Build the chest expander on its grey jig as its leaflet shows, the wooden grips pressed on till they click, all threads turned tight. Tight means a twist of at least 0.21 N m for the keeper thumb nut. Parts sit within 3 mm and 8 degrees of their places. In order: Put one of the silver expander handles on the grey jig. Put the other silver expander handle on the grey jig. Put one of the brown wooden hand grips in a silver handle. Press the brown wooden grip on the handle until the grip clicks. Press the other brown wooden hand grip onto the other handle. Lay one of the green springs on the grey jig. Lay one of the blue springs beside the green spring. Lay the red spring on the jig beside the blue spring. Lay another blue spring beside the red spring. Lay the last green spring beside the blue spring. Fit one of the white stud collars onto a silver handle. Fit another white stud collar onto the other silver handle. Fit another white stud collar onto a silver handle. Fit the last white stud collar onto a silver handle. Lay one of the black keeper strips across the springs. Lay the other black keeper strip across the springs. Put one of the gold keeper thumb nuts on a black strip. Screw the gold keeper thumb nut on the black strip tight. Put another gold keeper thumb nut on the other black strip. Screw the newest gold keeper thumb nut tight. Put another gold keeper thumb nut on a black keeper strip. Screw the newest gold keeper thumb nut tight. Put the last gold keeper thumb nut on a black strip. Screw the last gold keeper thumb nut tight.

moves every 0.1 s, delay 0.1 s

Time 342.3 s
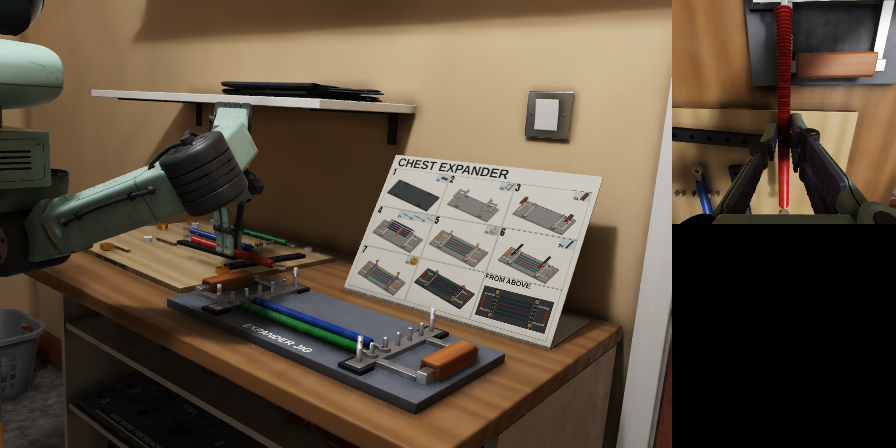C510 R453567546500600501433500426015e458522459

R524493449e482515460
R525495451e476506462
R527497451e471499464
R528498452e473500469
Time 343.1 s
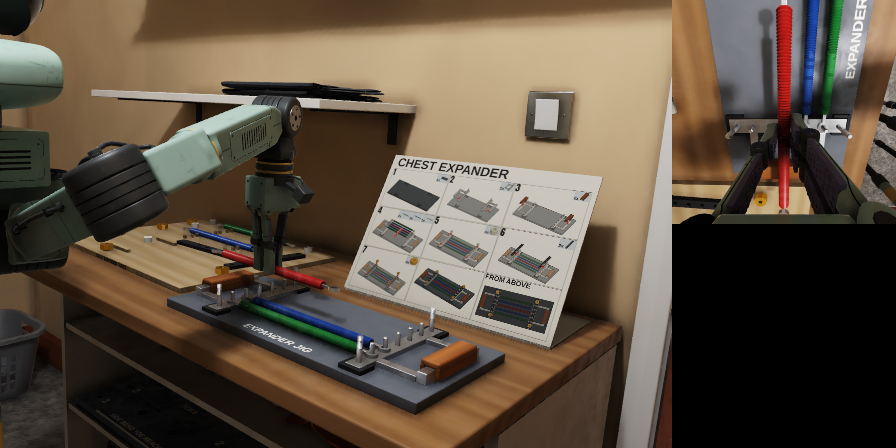C510 R478564505499600500433499425015e439526429

R523501473e490496494
R515501484e492491497
R508501493e496492500
Re498496500
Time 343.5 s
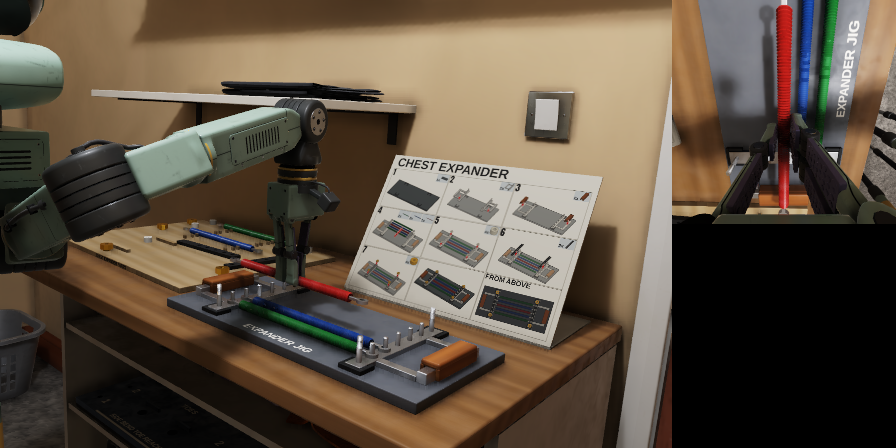C510 R487565495500600500433500425015e434525425

hold
hold
R511501489
R522504479
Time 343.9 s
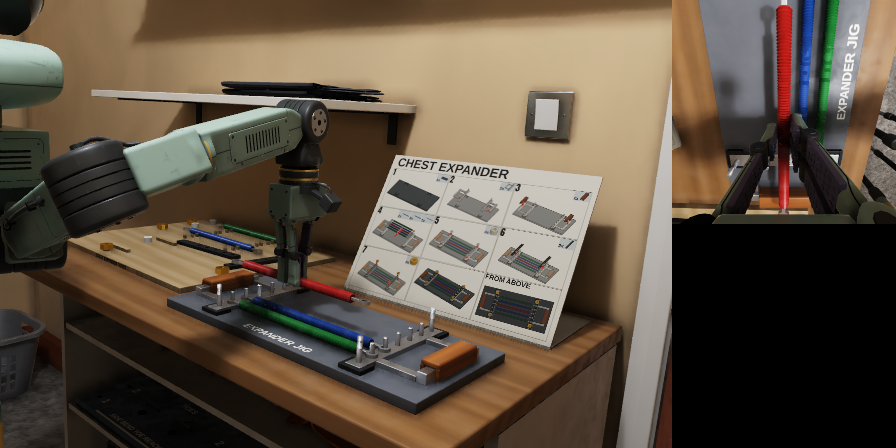C510 R488565495500600500434500425015e434524425

R524506477
R520506481
R515506486
R510507490
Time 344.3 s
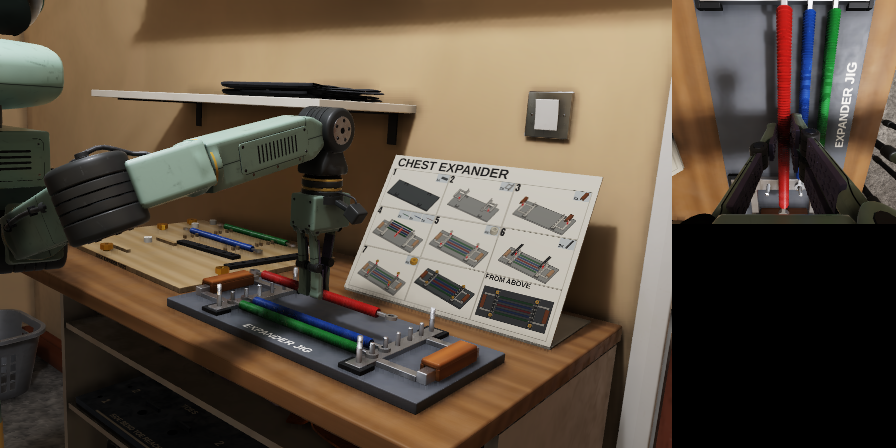C510 R498568486500600500434500425015e435527425

R505508496
R501510499500500500500
R500510500
R500509500
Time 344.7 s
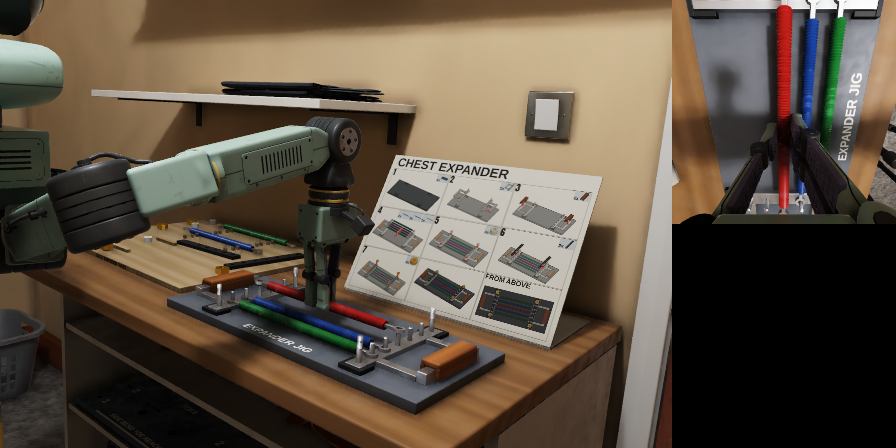C510 R500572484500600500434500425015e435529424

R500507500
R500506500
R500503500
hold
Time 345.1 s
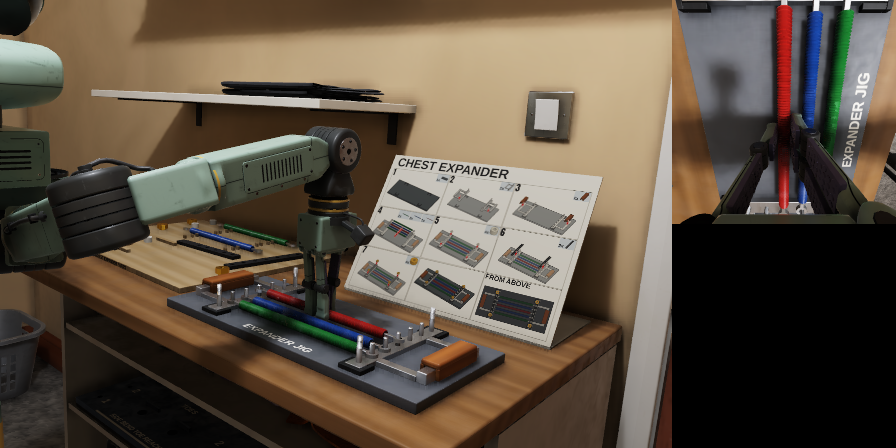C510 R500575484500600500434500425015e435531424

hold
R500502500
R500505500500500500510
R500504500500500500505
hold
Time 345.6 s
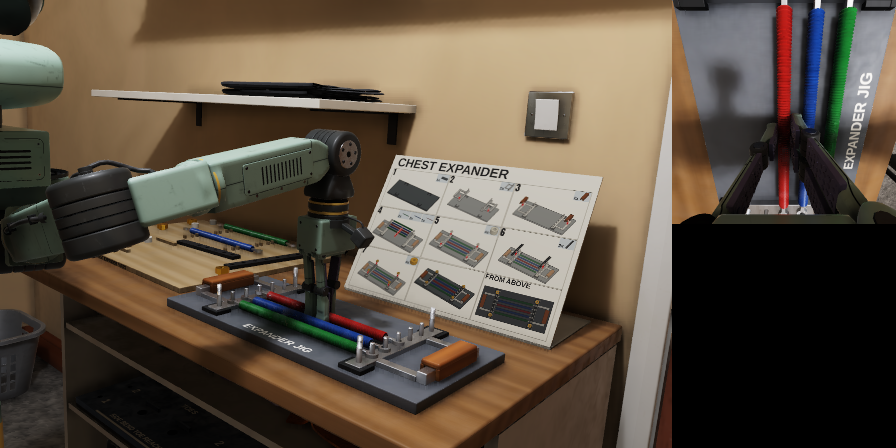C510 R500576484500600500434500425016e435531423

hold
R499498500
R499489501
R497479504
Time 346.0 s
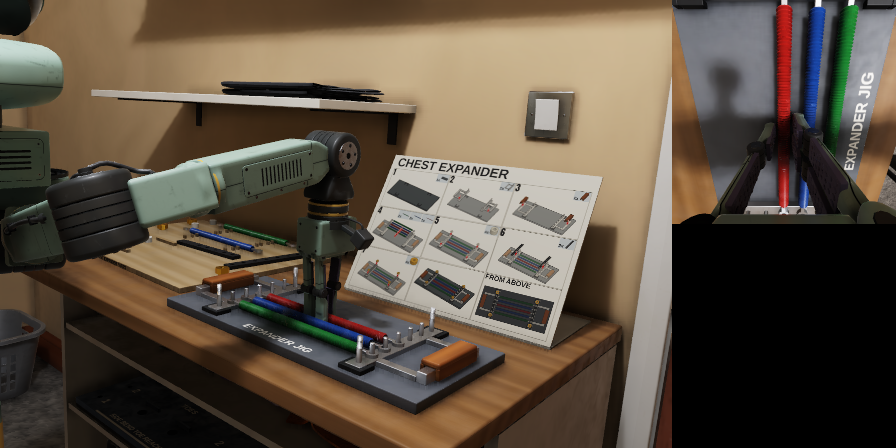C510 R500576484500600500434500425021e435530424

R491477514
R483481525500500500504
R476486535
R472490542
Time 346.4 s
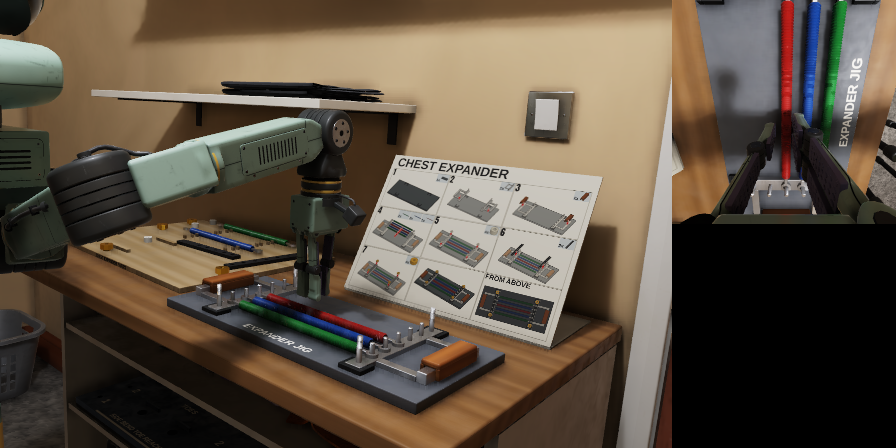C510 R496567490500600500434500425022e435526426

R470494546
R470497547e512491516
R471500547e515492519
R472502546e517494521
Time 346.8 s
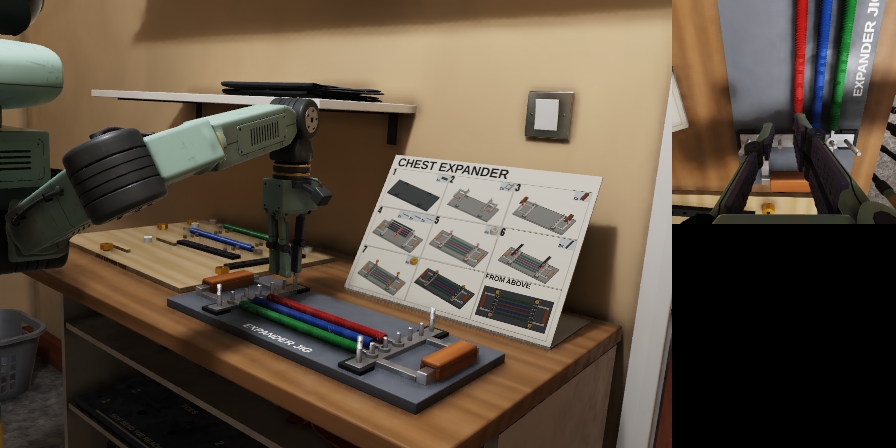C510 R482564509500600500434500425025e439521432

R473504547e525505524
R474505548e527506528
R476507548501501501500e523498532
R476509549e520492536
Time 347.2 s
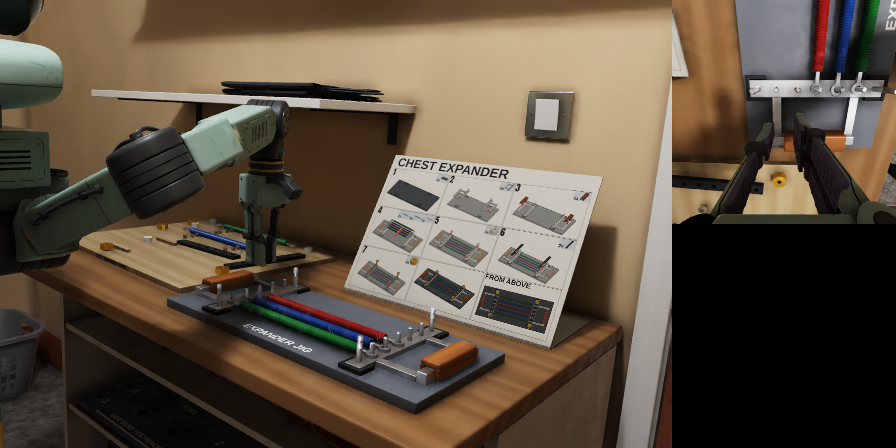C510 R470566529500600500433500425025e448520443

R477511550e524502540
R478512551e527510545
R481511551500501500500e523507547
R483508551
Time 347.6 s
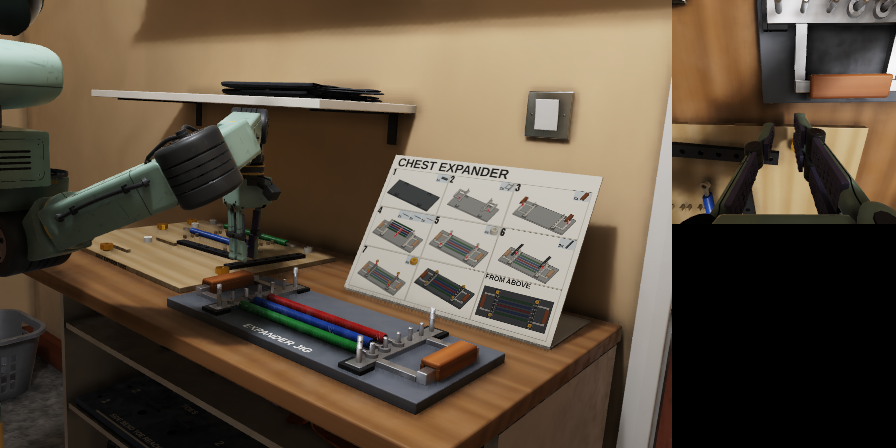C510 R458570550499600500433499426025e458521461

R484505553
R486502553
R487500553
R488499555
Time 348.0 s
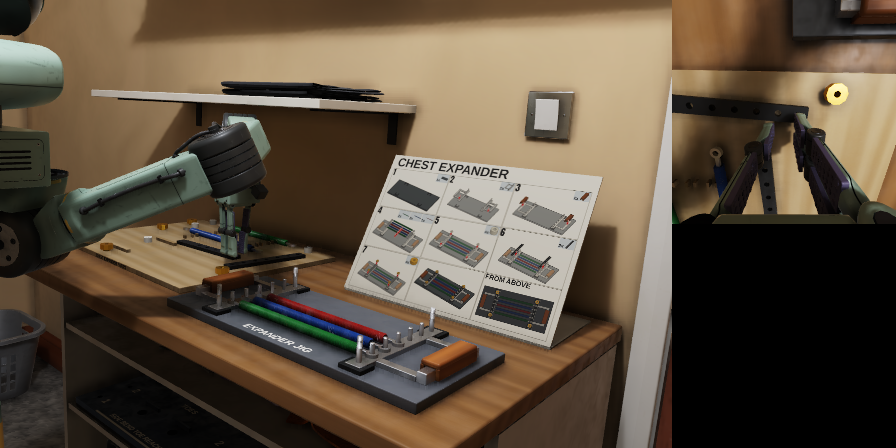C510 R451573572499600499432499427025e462519484

R491498553
R493498554e496503552
R494498552e493505551
R495499549501501499500e491505547
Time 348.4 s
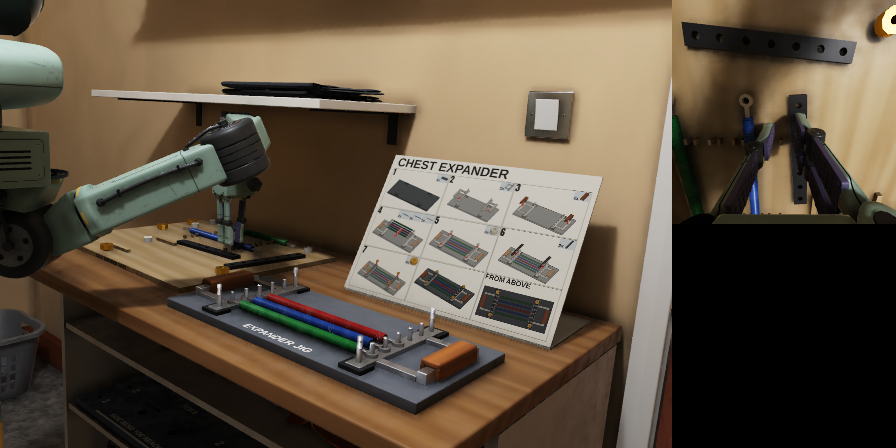C510 R445572596499600499432499427025e460518508

R497500537e491504534
R498500525
R501500511
hold
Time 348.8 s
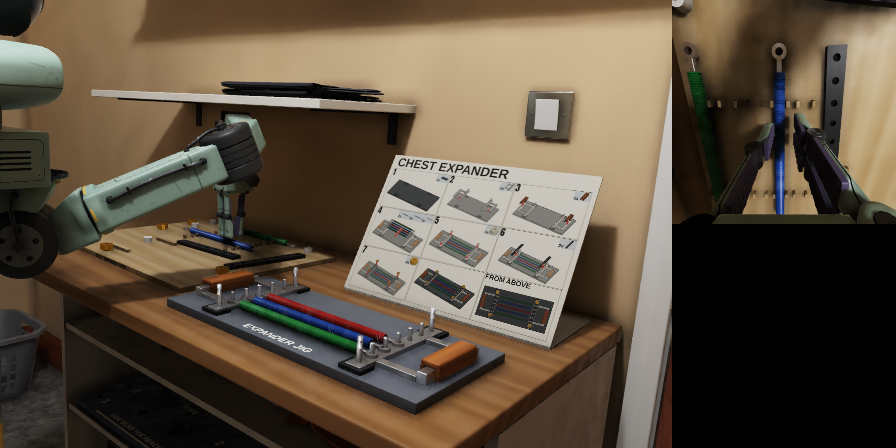C510 R442572613500600499432499427025e456520524

R501500500
hold
R499501501
R492504509
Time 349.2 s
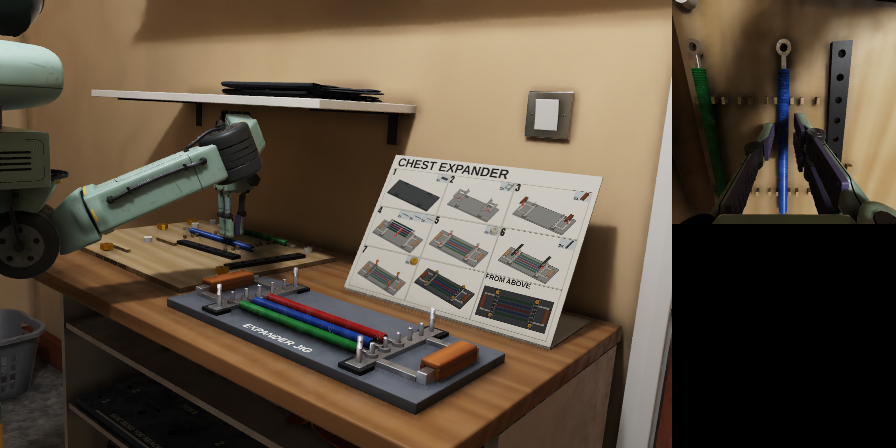C510 R442572613500600500431500427025e455520525

R484508517500499500500
R480512521
R481513519
R488510511
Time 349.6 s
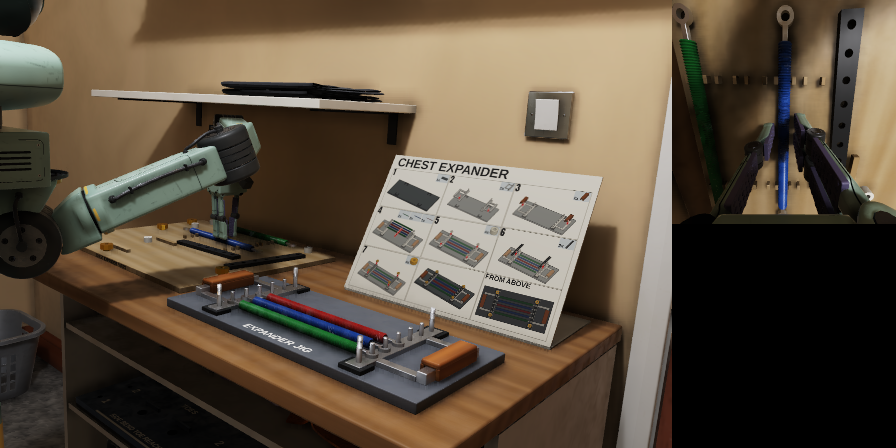C510 R436575619500600500432500427025e453522531

R495506504
hold
hold
R501500500501500500483
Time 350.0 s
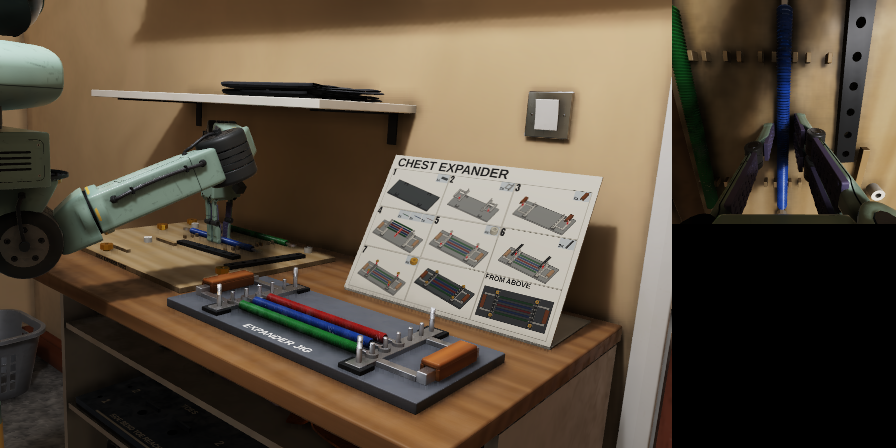C510 R433578622500600500432500427025e452523534

hold
hold
hold
hold
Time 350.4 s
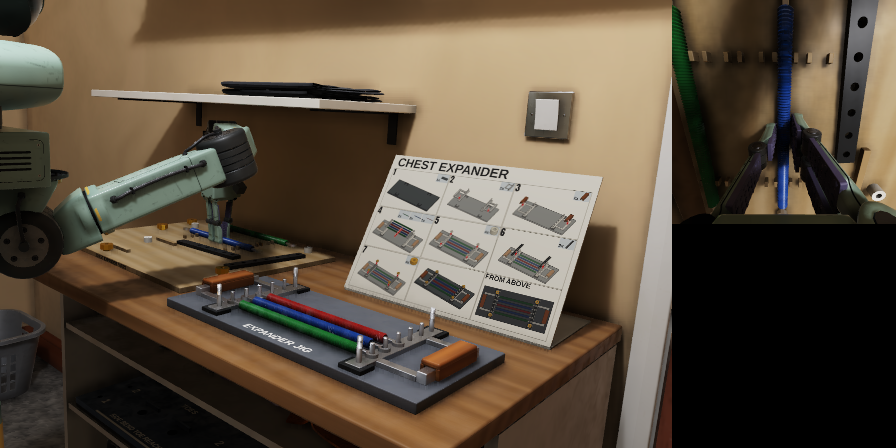C510 R433578622500600501432501427016e452523533

hold
R500499500
R500492499
R500484497
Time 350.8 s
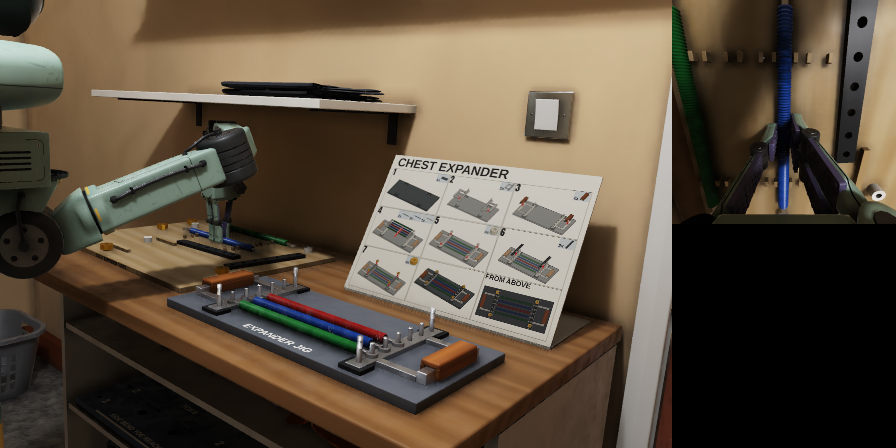C510 R433578622500600501432500427015e452523533

R501483487
R502488475
R503493462
R505497452
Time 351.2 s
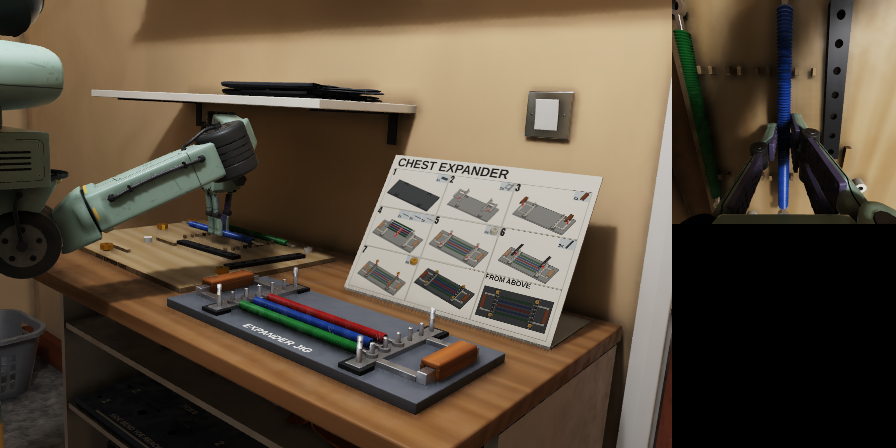C510 R434572616501600501432501427015e453519528

R506500447499499501500e518507452
R507502446e519517451
R509504447e513512451
R511503445e507507447
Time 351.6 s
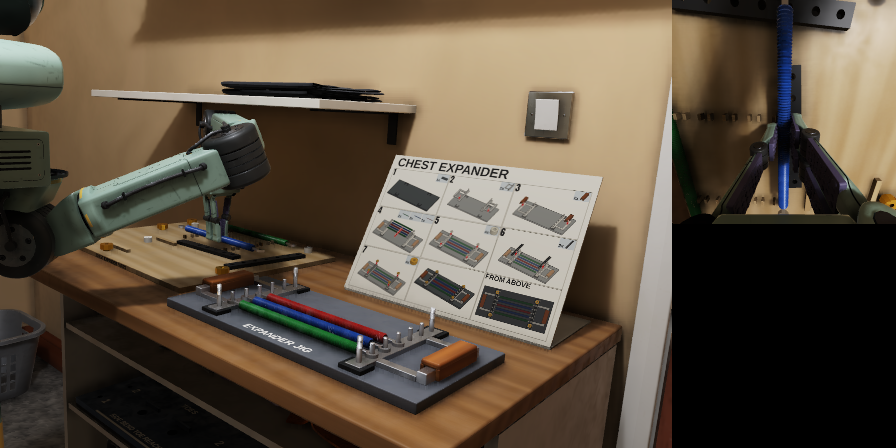C510 R437572595500600501433501426015e461521507

R512500446
R514499445
R516494447
R518490448e488498447
